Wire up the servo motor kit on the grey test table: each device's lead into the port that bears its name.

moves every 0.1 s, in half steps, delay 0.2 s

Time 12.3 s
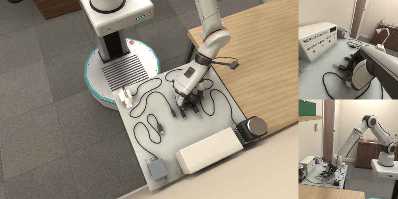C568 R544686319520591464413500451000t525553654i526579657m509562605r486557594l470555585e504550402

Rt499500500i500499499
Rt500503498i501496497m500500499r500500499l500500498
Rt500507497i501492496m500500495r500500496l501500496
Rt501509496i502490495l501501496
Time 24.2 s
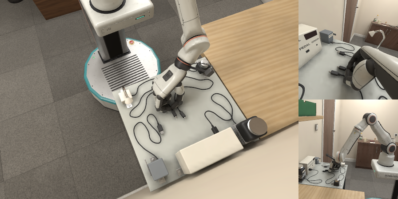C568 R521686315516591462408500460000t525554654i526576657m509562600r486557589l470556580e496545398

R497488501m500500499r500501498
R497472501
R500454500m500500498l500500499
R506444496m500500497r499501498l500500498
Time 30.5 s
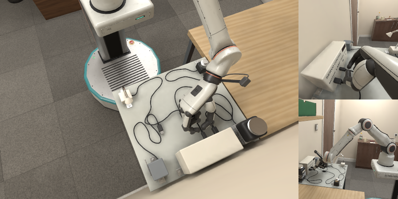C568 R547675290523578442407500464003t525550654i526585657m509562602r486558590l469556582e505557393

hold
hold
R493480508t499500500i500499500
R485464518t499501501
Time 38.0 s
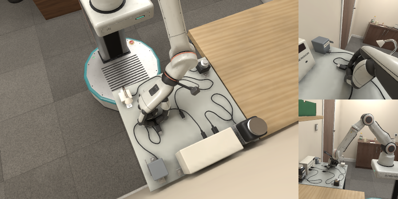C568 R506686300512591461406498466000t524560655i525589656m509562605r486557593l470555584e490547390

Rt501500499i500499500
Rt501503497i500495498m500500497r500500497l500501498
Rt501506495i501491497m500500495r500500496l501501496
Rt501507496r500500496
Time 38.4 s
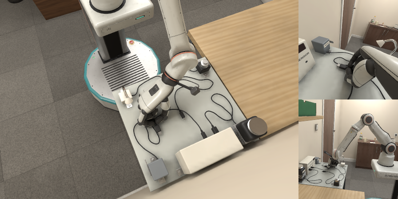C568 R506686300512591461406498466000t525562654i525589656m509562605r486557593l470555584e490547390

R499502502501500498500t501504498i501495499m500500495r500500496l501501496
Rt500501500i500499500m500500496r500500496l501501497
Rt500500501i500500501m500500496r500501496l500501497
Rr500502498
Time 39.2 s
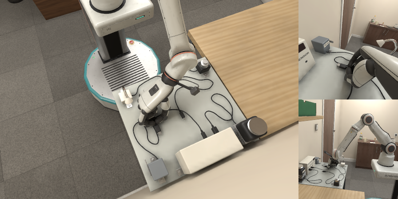C568 R506686300513591461406499466000t525563654i526585655m509562596r486559585l470558577e490547390

R499490502
R499474502m500500501
R502454501
R508444501t500502499i500498500
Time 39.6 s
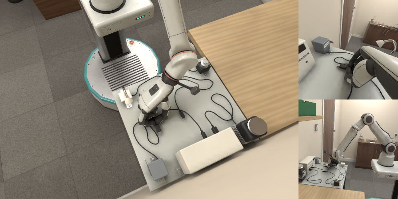C568 R506684300513591461406499466000t525563654i526585655m509562597r485559586l469557578e489546391

R532450498m500501497r500501498l501501498
R557460494499498497500t500503498i500497499m500500496r500501496l501501497
R574474493t500504498i500496499m500500496l501501497
R577484492496500499500m500501497r500501497
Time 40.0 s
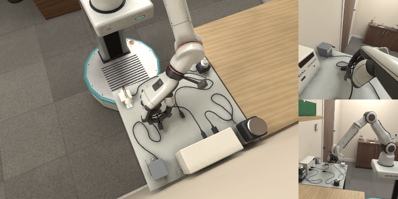C568 R511674300514591461406499466000t525564653i526585655m509562596r486559585l469557577e487542395

R577492492t501505498i501495498l500501499
R566496490498498499500t501506497i501494498l500501499
R551506485499498497500t501507496i501494497m500500499
R534516480499498497500i501493497m500500498r500501498l501500499
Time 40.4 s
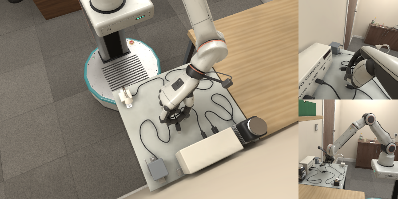C568 R528671297514590459406499466000t525564654i525585656m509563592r486560582l469558574e494546395

R518518478t501508496
R508514484m500501498l500500499
R501508492
Rl500501499
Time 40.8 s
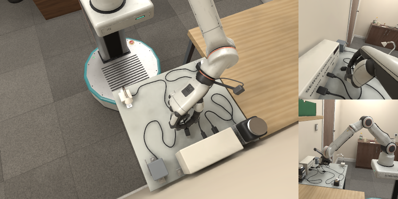C568 R535675293514590459406499465000t525564654i525585656m509564590r486561580l469559573e499553392

hold
hold
hold
hold
hold
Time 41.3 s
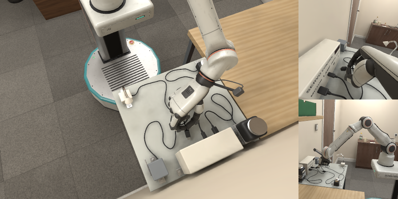C568 R535676292515590459407499464000t525564654i525585656m509564589r486561580l469560572e499553391

R477486518
R455480529
R436490523
R429508504502502501500
R425516496
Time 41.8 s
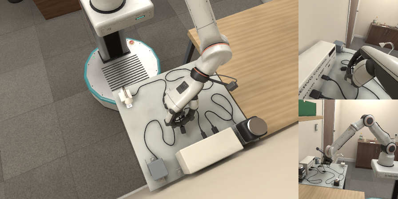C568 R527673296515590459407500464000t525564654i525585656m509564589r486561580l469560572e495548394

R426516494502500501500
R435520498502500501500
R450524498
R469530498501502503500
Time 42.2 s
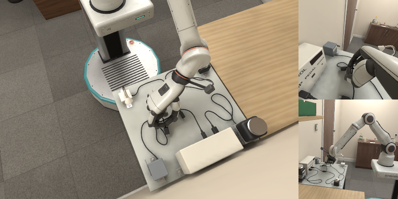C568 R512678295515591460407500464000t525564654i525585656m509564589r486561580l469560572e489545392

R485532499
R496526501i501492497r499500499
R497518503
R499508502
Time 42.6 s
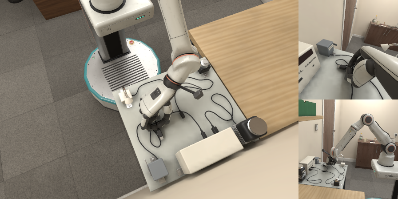C568 R508685295514591461406499465000t525564654i525584656m509564589r486561580l469560572e489548389

Rt501508496
hold
hold
Rt501506496i501494497m500499501r500500501l501499501
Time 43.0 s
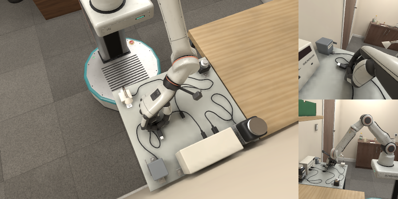C568 R508686295514591461406499465000t525564654i525584656m509564589r485561579l468560572e490549388

Rt500495499i500499499m500498507r501497504l502497504
Rt500483500i500504500m500499508r500499507l501498506
Rt500480502i499507501m500498512r500498508l501498507
Rt500484501m500500504
Rm500500503r500500503
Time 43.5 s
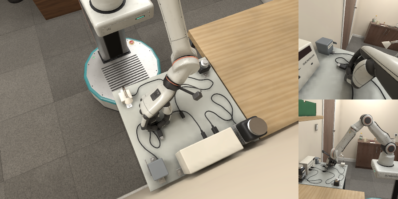C568 R508686295514591461406499465000t525559654i526584655m509562595r486559584l469557576e490549388

Rm500500503r500500503l500500502
Rm500500503r500500503l500500502
Rm500500503r500500503l500500502
Rt500501500m500500503r500500502l501500502
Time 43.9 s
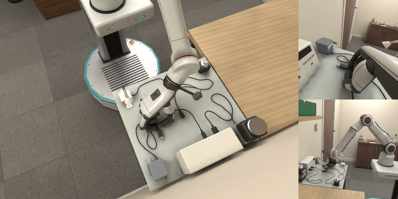C568 R508686295514591461406499465012t525543655i525590657m509561602r486558590l469556581e490549388

Rr500499502
Rl501499501
Rr500499501l501499501
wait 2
R497484501i500499500
R497468501t500503499i501497499m500501499r500500499l500500499
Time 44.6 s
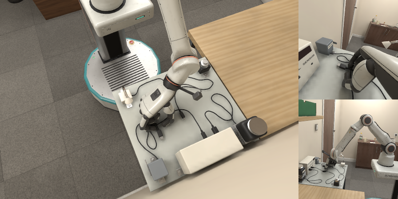C568 R508686295514591461406499465011t525543655i525590657m509561605r486557594l470555584e490549388

R496458507t499502500i500497500m500501500r500500501l500501500
R493460515t500502499i500498499r500500499
R490474524500502500500t500504499i500495498m500500497r500501497l500501498
R488488530t500499500i500499500m500500501r500500499l501500500
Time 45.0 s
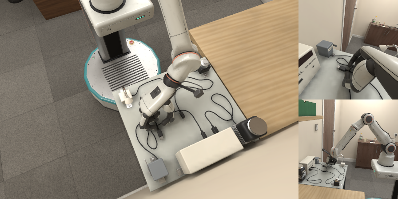C568 R507679296514591461406499465009t524545654i525588657m509562605r486557594l470556584e487544392

R488496530t500502499i500497499m500500499r500500499l501500499
R488498523t500499501i500502501m500500502r500500502l500499502
R494500513
R496500505
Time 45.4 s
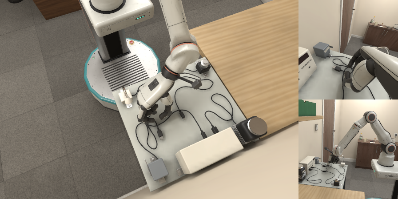C568 R505677302514591460406499466006t524547653i525586656m509562604r486557592l470556583e486541396

hold
hold
hold
hold
hold
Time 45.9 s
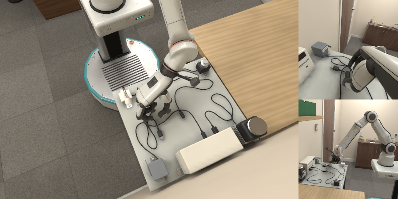C568 R505677303513591461406499466007t524546654i525588656m509562605r486557594l469555585e486541396

R506506477497502508500t500497500i499503500
R511514455495506515500
R510520451496506518500
R508520458496504513500
R504520474
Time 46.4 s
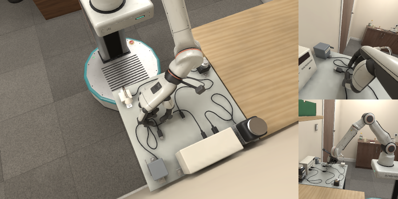C568 R506680295504591459405490469011t524544654i525590656m509562605r486557594l469555585e491548390

R503522486
R500518494
R498514499
R497506509
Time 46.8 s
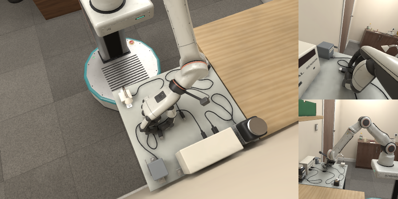C568 R507684291501591458405487470011t524544654i525590656m509562605r486557594l469555585e494553386

R495502515
R492500518
R492500516t499499501
R494502511502500494500
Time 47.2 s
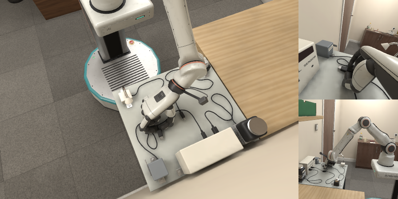C568 R506685293502590457405487470011t525544654i525590656m509562605r486557594l469555585e494554387

R497502503504500487500
R497504501505500485500t498498501
R497502501504500487500
R497502501505500491500
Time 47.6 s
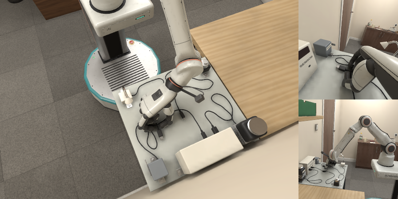C568 R506686294508591459405495470011t525544654i525591656m509562605r486557594l469555585e491551387

Ri500499501
Rt501500500
hold
hold
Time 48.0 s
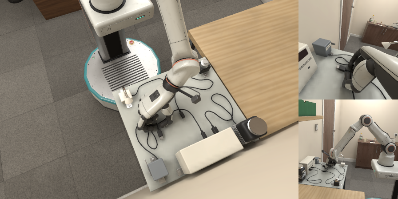C568 R506686295511591461405499470012t524543655i525590656m509562605r486557594l469555585e490550387

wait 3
Rt500505500i500496501
hold
Ri500501500
Rt500503500
Ri500502500
Rt500503500
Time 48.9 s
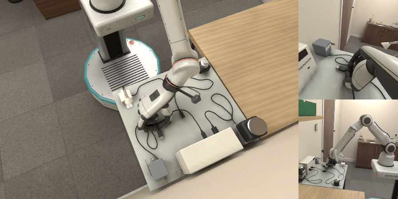C568 R506686295511591461405499470007t525547655i525589656m509562605r486557594l469555585e490550387

Rt500503500i499501501
Rt500503500
Rt500503500
hold
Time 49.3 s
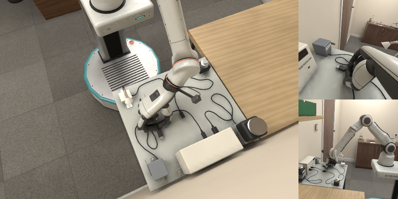C568 R506686294511591461405499470003t525551655i525590656m509562605r486557594l469555585e490550387

Rt500502499
Rt500503499
hold
hold
Rt500502500
